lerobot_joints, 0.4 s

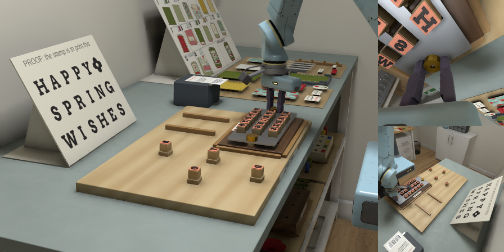R joints 1 34 -30 123 24 36 52, 438 -175 881, -1 0 -100, 89 -46 -1, 23. Torso joints 506. Camera 135 1246 1287, 34 -89 -31, -93 -36 2
{"j1.pos": 1.5, "j2.pos": 34.2, "j3.pos": -30.1, "j4.pos": 122.9, "j5.pos": 23.6, "j6.pos": 36.4, "j7.pos": 51.9, "grip.pos": 33, "t1.pos": 506.4}

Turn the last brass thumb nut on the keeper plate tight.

{"j1.pos": -8.0, "j2.pos": 38.9, "j3.pos": -45.5, "j4.pos": 123.9, "j5.pos": 37.2, "j6.pos": 43.5, "j7.pos": 88.6, "grip.pos": 26, "t1.pos": 506.5}
